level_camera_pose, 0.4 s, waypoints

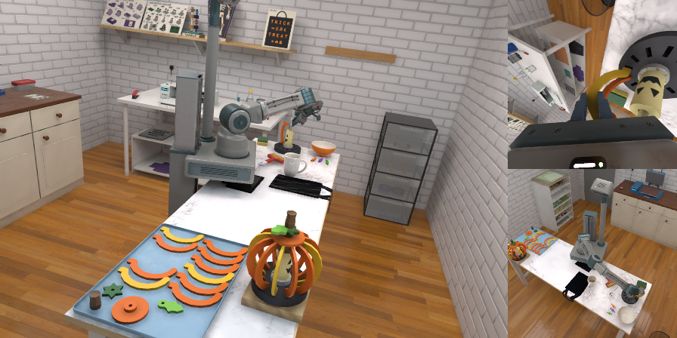R 308 579 2221, -42 72 55, -10 57 -82, 19. Base. Camera 738, 4 38 92, 99 -11 0
R577645805458572555490557418019 B500500500

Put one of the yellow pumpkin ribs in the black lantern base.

R577646805459573555489556418000
